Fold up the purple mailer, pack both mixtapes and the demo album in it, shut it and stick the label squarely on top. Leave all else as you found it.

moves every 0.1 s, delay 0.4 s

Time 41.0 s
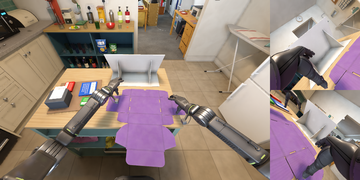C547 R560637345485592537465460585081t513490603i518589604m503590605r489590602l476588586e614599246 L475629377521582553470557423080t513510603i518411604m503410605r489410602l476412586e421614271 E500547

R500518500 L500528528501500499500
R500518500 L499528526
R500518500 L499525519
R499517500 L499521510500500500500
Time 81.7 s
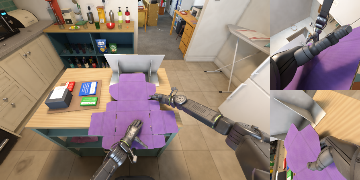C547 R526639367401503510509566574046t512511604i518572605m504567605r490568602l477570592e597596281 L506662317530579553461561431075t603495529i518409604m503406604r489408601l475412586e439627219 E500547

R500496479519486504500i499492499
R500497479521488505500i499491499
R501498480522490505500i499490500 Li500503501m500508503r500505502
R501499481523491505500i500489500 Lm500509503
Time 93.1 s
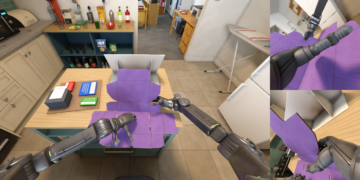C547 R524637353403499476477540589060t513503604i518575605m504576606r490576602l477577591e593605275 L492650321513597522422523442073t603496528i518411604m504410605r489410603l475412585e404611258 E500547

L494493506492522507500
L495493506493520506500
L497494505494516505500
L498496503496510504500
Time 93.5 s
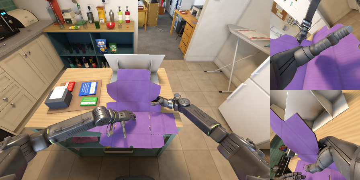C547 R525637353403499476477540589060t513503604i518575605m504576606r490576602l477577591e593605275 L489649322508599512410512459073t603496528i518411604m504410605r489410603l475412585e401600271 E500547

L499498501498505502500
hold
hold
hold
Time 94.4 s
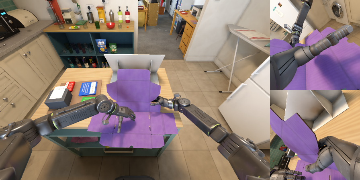C547 R525637353403499476477540589060t513503604i518575605m504576606r490576602l477577591e593605275 L487647324500600500401500485073t603496528i518411604m504410605r489410603l475412585e403593281 E500547

R500500500 L500503512
R500501501 L500512517
R502501503 L501520520
R509501503 L500524517t497499500
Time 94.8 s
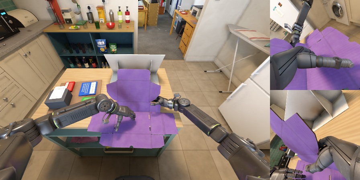C547 R525637353403499476477540589060t513503604i518575605m504576606r490576602l477577591e593605275 L487647326500600500401500485080t569515584i518411604m504410605r489410603l476413586e404593282 E500547

R518501503 L500521510
R526500502 L500514504
R530500500501501498500
R526502499504501495500
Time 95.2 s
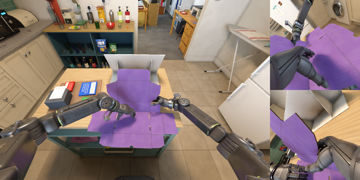C547 R525638354403499476477540589060t513503604i518575605m504576606r490576602l477577591e592605275 L487650331500600500401500485080t514511603i518411604m504410605r489410603l477415587e407594284 E500547

R520504498507502491500 Lm498500501
R510507495510502487500e517493491
R504508493513503483500e519492488
R501509491514504481500
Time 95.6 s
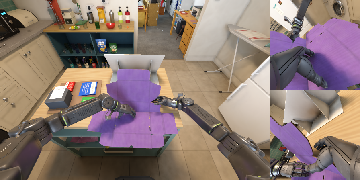C547 R531638355403499476477540589060t513503604i518575605m504576606r490576602l477577591e593604275 L487654334501600500401501485080t513510603i518411604m505410605r489410603l477415587e410596284 E500547

R500509491515504481500 Lm497499501
R499509490515504481500
R499510490515504481500
R499510490514504480500
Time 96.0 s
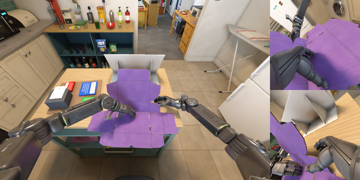C547 R537641354403515479485533593060t513503604i518575605m504576606r490576602l477577591e599602273 L487655335502600501401502485080t513511603i518411604m505411605r489410603l477414587e410596284 E500547

R498510491514504481500 Lm496498501
R498508492513503482500
R498507493511502486500
R500504495508501491500 L499505500
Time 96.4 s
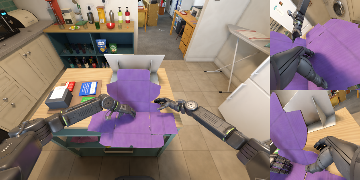C547 R537645351409539488495518598060t513503604i518575605m504576606r490576602l477577591e605600268 L487655335502600501401502485080t513511603i518411604m504411605r489410603l477414587e410596285 E500547

R500502497e505483511 Lt501499500
R500501499501500498500e503489508 Lm496498501
R500500500500500499500e501493506 Lt501498500
Re500498502
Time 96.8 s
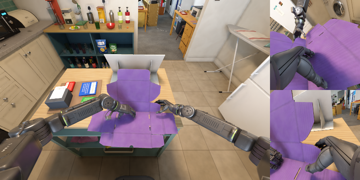C547 R537648349418557498501505600060t513503604i518575605m504576606r490576602l477577591e609594269 L487655335502600501401502485080t512511603i518411604m504411605r489410603l477414587e410596285 E500547

Lt500497500
Lt500497500
hold
hold
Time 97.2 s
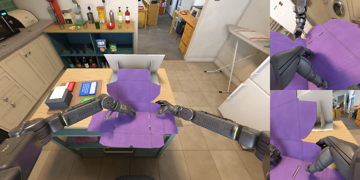C547 R537649349421561502502499600060t513503604i518575605m504576606r490576602l477577591e611590272 L487655335502600501401502485080t513510603i518411604m504411605r489410603l477413586e410596285 E500547

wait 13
Lm497499500
hold
hold
Lm497500501
hold
Lt499499500
hold
hold
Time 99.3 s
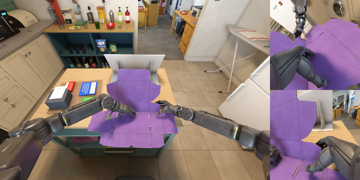C547 R537650348421561502502500600060t513503604i518575605m504576606r490576602l477577591e611589272 L487655335502600501401502485080t513507603i518411604m503410605r489410603l477413586e410596285 E500547

hold
hold
hold
hold
hold
hold
hold
Lm498501501
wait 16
Lm498502501
hold
hold
hold
hold
hold
hold
Lm499502502
hold
hold
Lt500502501
Lt500504501
Lm498501501
Lt500503499
R499499499
R496497496e503489509
R497496491e505473516
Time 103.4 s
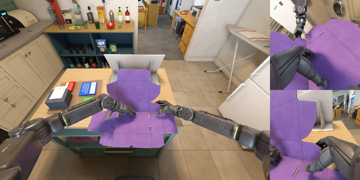C547 R537650348421561502502500600060t513503604i518575605m504576606r490576602l477577591e611589272 L488655335502600501401503485080t512509604i518411604m504411606r489410603l477413586e410596285 E500547

R498492480e509461518 Lt500499501
R499488469
R497488461 Lm498501500
R492491457
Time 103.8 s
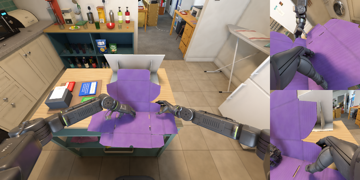C547 R536649348421561502502499600060t513503604i518575605m504576606r490576602l477577591e611588272 L487655335503600501401503485080t513511603i518411604m504410606r489410603l477413586e410596285 E500547

R482494462500500500500
R472495471500501500500
R463495485500503500500i501496500 Lm498501501
R459495498499505500500
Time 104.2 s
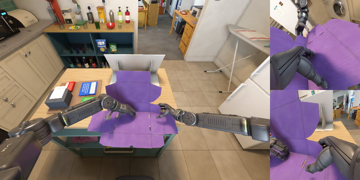C547 R536646340421561503503499600061t513503604i518577605m504576606r490576602l477577591e615576276 L488654335503600501401503485080t513511603i518411604m504410605r489410603l477413586e410596284 E500547

R459498511499507500500i501496501 Lt501498501
R461501519500509500500i501497501
R470504520500508500500
R480504515500506500500 Lm498501502
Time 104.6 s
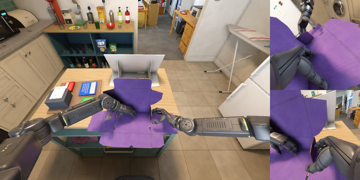C547 R528644330421561504505499600062t513503604i517578605m504576606r490576602l477577591e614572279 L487655335502600501401502485080t512512603i518411604m503411605r489410603l477413586e410596285 E500547

Ri500501500
R499501503i500502500
R513499497500499500500
R529498492500496500500m499500499
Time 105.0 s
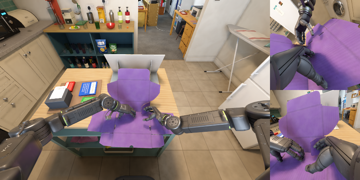C547 R515644335422561512514500599059t513503604i518573606m504576606r490576602l477577591e604574289 L488655335502600501401502485080t513511603i518411604m503410605r489410603l477413586e410596284 E500547

R544497487500493500500 Lm498502501
R553496483501491499500
R550494484502489498500i499501499 L499501499
R541493487504486495500 L499497499
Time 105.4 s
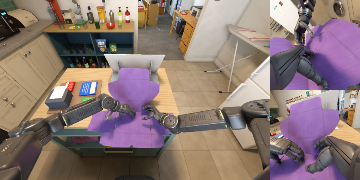C547 R515645336422561513516500599060t513503604i518575606m504575606r490576602l477577591e602575291 L488654335502600501401502485080t513510603i518411604m503410605r489410603l477413586e410596285 E500547

R528492492505484492500m501500501 L498491499499499502500
R518491495507482490500 L496485499499498501500
R511490496508481489500 L490483497497494498500t500501500m501500500e488490498
R507489496509480489500 L481486496495490495500m502499499
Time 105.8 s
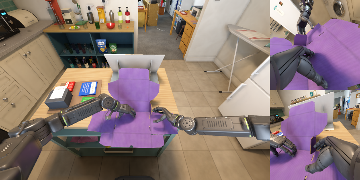C547 R532643331422562505505498600060t513503604i518575605m503575605r490576602l477577591e614572279 L487654335502600500401502485080t513510603i518411604m503410606r489410603l477413586e410596285 E500547

R507489496509480488500e507520474 L473490494492486492500
R508490496509480488500 L468493494491483490500
R509490496509480488500 L466493493490481489500
R508489497510480488500 L465494493490480489500
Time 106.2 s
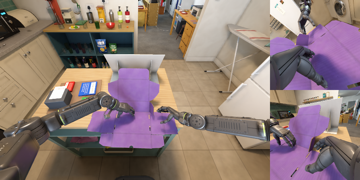C547 R538641328429571495484491598060t513503604i517576605m504576606r490576602l477577591e620569270 L486650334502600498402502481080t513510603i518411604m502412606r489410603l477413586e408594284 E500547

R506489497510480488500 L464494493490480488500
R504490497509480488500 L464495493490480488500
R498490497509480489500 L464495493490480488500
R490491497509480489500 L465495494490480489500
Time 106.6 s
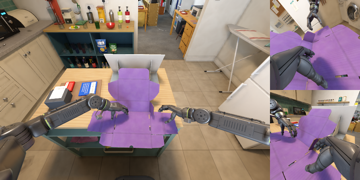C547 R541638327440579489463485592060t513503604i517576605m504575606r490576602l477577591e622574263 L477648332512599491407509465080t513511603i518411604m504411605r489410603l477413586e399592277 E500547

R483491498509480489500 L467495497490480489500
R479492498509480488500 L470496500490481489500
R478492498509480488500 L473497504490481489500
R477492498509480488500 L475498506490481489500
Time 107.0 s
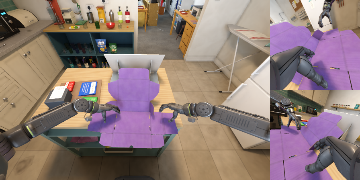C547 R543635327456589485439482577060t513503604i517576605m504575606r490576602l477577591e622573263 L465645330531594484421516440080t513511603i518411604m504411605r489410603l477413586e391590268 E500547

R477492498509480488500 L477498507490480489500
R477492498509480488500 L477498507490480489500
R477492498509480488500e484496526 L477498507490480489500
R477493497509481489500 L478499508490480489500
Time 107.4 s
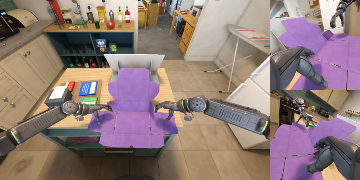C547 R537632326472595487420485558060t513503604i517576605m504575606r490576602l477577591e620574269 L455644330546587482439517423080t513511603i518411604m504411605r489410603l477413586e386588260 E500547

R474494498509482490500 L482500512491480489500
R469497500508484491500 L487503517491480489500e502503502
R458503504505489493500 L499506529491480489500
R449510508503494496500 L510511539490481489500
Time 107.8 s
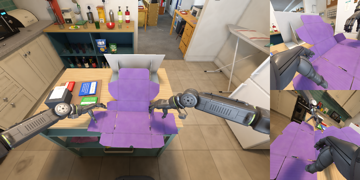C547 R530630326488599492408492537060t513503604i517576605m504575606r490576602l477577591e615574276 L448643333561578485460513409080t513511603i518411604m504411605r489410603l477413586e384587256 E500547

R452524510 L520515543492484491500
R463537512501499500500 L524516539494487493500
R480549513 L521513527
R492555513e476525504 L517509515
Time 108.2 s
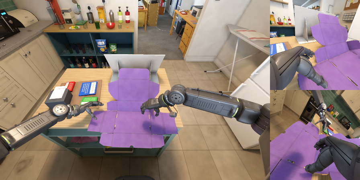C547 R519630327499600499402499521060t513503604i517576605m504575606r490576602l477577591e608574286 L445644340573568492484506402080t513511603i518411604m504411605r489410603l477413586e384588256 E500547

R499550509e482521501 L510504506
R501540505
R501526502
R501514500
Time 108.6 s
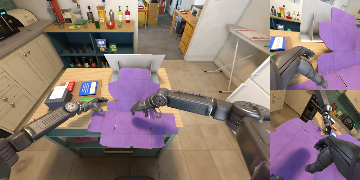C547 R507642331500600499402500519060t513503604i517576605m504575606r490576602l477577591e595581293 L452649352579561498497500400080t513511603i518411604m504411605r489410603l477413586e393595264 E500547

R502508499
Rm499502500
hold
Rm499503501 L501500501
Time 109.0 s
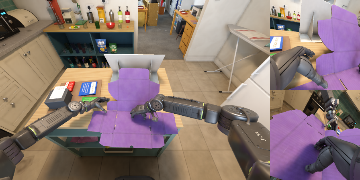C547 R507654333499600500402499519060t513502604i517576605m504574605r490576602l477577591e590587293 L453650354579561498498500400080t513511603i518411604m504411605r489410603l477413586e395596266 E500547

Rt500502501
Ri501500501
hold
Rm499504502
L502500501
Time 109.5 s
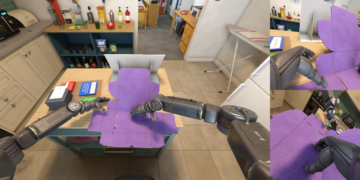C547 R507654334500600501402499519060t513502604i517576605m504574604r490576602l477577591e590587294 L453650354579561499498501400080t513511603i518411604m504411605r489410603l477413586e395596267 E500547

Rm498504501
Rt500502500
Rm498505501
Ri500499499
hold
Rm498505501
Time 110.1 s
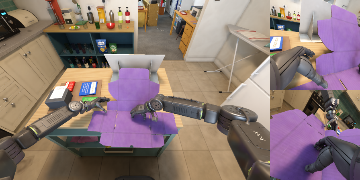C547 R507654334499600501402499519060t513502605i518576606m504574605r490576602l477577591e590587294 L454650355579561499498501400080t513511603i518411604m504411605r489410603l477413586e395596267 E500547

Rm498506501 L503499499t499494501i500507501m500505500r500505500l500504502
L507499495t499488501i500513501m500510500r500511500l500509504
Rt500503500 L511497487t500487501i500509501m500512500r500511499l500509504
L512492477t500496501i500504500m500505500r500509499
Rt500503501i500501501 L512488467i500502500m500505500r500504500
L509484460t500503500r500502500
Rm498506502 L510485460i500499500l499497499
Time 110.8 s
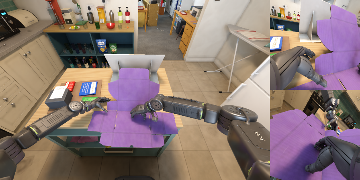C547 R507654334499600501402499519060t512503604i518575605m503575605r490576602l477577591e590587294 L454650354579561499498501400080t513508604i518415605m504413605r489413603l477416588e395596267 E500547

L515487463t500500499
Rm500503501 L524489470t500498499
Rt500510500i500496500m500499500 L533491480499499499500t500496500e502455540
Rt501520499i499490500m501495500 L537493492499497499500t500499500r500502500l499500500e513463547
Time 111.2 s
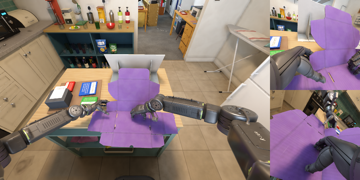C547 R507654334499600501402499519060t513503605i518576605m503575605r490576602l477577591e590587294 L458647345579562499498501400065t513501606i518423605m504423605r490423602l478426592e389591264 E500547

Rt501529496i499486499m500493499 L540500503499493501500t500494501i501506501m500502500r500504500l500502500e524480547
Rt501527497i499488500 L541504511499492501500t500492501i502508501m500503500r500499500l500498499e530489546
Rt501519498i500492500m500497500 L537508515499491502500t500491501i502507501r500498500e531499539
Rt501506499i500499500m500502500 L527510515499492501500t500492500i501505500m500502500e527503529
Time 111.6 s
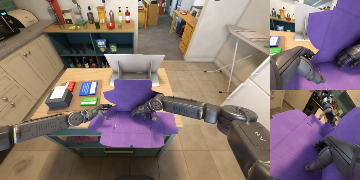C547 R507654334499600501402499519060t513503605i518576606m503575605r490576602l477577591e590587295 L464643336579561499498501400066t513500604i517419605m503424605r490424602l477424591e385577269 E500547

Rt500492501i500502500m500504500 L516507511t500505499i501499500m500498500e518504517
Rt499488502i500503501m500504501 L506504505l499497499e508502507
Rt499486502i500505501m500503501 L494500500500500501500t500507499e496500496
Rt499485502 L482498495500503501500e486498486
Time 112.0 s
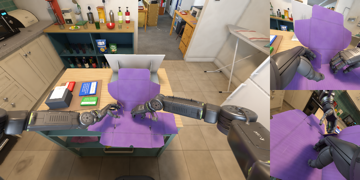C547 R506654334499600500402499519033t513523603i517568605m503568604r490576602l477577591e589587294 L477643337579561506508500400054t513492605i517425606m504426605r490424602l478426592e393572283 E500547

Rt499485501i500506500m500502500 L465495492500506500500e473497471
Rt499485501i500507500 L452493488500508500500
Rm500502500 L446493485502509501500i500500499
Rt499486501 L448494481503509504500
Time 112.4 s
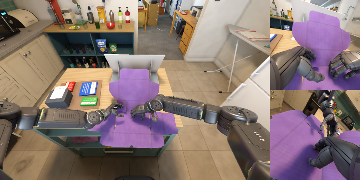C547 R506654334498600501402498519035t513522603i517567606m503573605r490576602l477577591e590587294 L480645340579561510512500401058t513496605i518425606m504425605r490424602l478425592e397573287 E500547

L453498476506509509500
L459500471509509514500e479491459
Rt500488501 L465501466512509517500
L469501464514509518500
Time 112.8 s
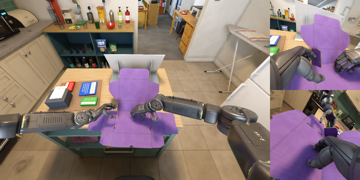C547 R506654334498600500402498519040t513518603i517568606m503574605r490576602l477577591e590587294 L469643337579561505506500400059t513497604i518425606m504425605r490424602l477424591e387572275 E500547

L471502463514509518500
L473503461514508518500
L484505458515508516500
L498507454518507514500
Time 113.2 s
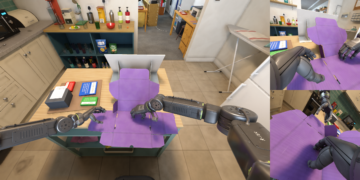C547 R507654334499600501402499519042t513516604i517568606m503574605r490576602l477577591e590587294 L453642329572569502495508400059t513497604i518425605m504425605r490424602l477424591e379571259 E500547

L514511450520506512500
L525513447521505510500
L531514445522505508500
L533515444522505508500
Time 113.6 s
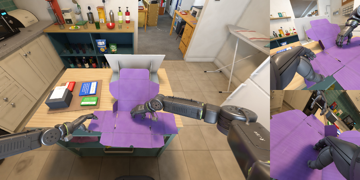C547 R507654334499600501402499519043t513516604i517568606m503574605r490576602l477577591e590587294 L442644315555583510481523405059t513497604i518425605m504425605r490424602l477424591e375565248 E500547

L534516445523505507500
L535518448522504507500
L539526460519504505500e523554515
L543535474516504503500e532560519
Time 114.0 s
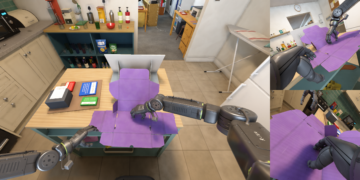C547 R507654334499600500402499519043t513516604i517568606m503574605r490576602l477577591e590587294 L447648298545585527471542414059t513497604i518425605m504425605r490424602l477424591e375567245 E500547

L547544487513504501500e540564520
L549548494511503500500
L549549498509503499500e548559503
L546547499508503499500
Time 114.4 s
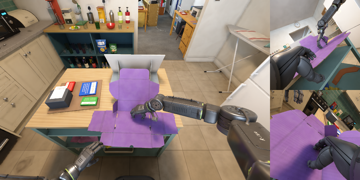C547 R507654334499600501402499519043t513515604i517568606m503574605r490576602l477577591e590587294 L457653284540580544464558427059t513497604i518425605m504425605r490424602l477424591e379581248 E500547

L536537500506502499500
L524524500504501500500
L512512500
hold
